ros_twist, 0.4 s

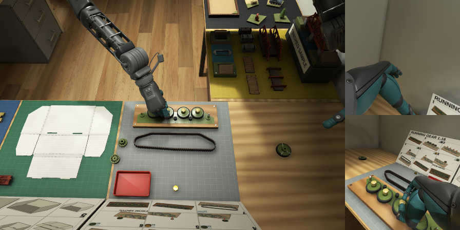R 482 -212 38, -4 34 -94, 97 24 5, 4, tips 18 33 107, 18 58 108, 7 45 63, -10 43 56. L 750 164 370, 59 -51 -63, -73 -67 -15, 96, tips 15 12 123, 21 -106 124, 4 -106 125, -13 -107 122. Base. Camera 926 -165 748, -52 -3 -86, -2 100 -2

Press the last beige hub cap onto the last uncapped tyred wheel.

right_twist: {linear: {x: 0.000, y: -0.001, z: 0.001}, angular: {x: 0.00, y: 0.00, z: 0.00}}
right_gripper: {position: 0.008}
right_thumb: {thumb_x: 0.000, thumb_y: -0.038, thumb_z: 0.015}
right_index: {index_x: -0.005, index_y: 0.034, index_z: 0.015}
right_middle: {middle_x: 0.000, middle_y: 0.000, middle_z: 0.000}
right_ring: {ring_x: 0.000, ring_y: 0.000, ring_z: 0.000}
left_twist: {linear: {x: 0.000, y: 0.000, z: 0.000}, angular: {x: 0.00, y: 0.00, z: 0.00}}
left_gripper: {position: 0.096}
left_thumb: {thumb_x: 0.000, thumb_y: 0.000, thumb_z: 0.000}
left_index: {index_x: 0.000, index_y: 0.000, index_z: 0.000}
left_middle: {middle_x: 0.000, middle_y: 0.000, middle_z: 0.000}
left_ring: {ring_x: 0.000, ring_y: 0.000, ring_z: 0.000}
cmd_vel: {linear: {x: 0.000, y: 0.000}, angular: {z: 0.000}}
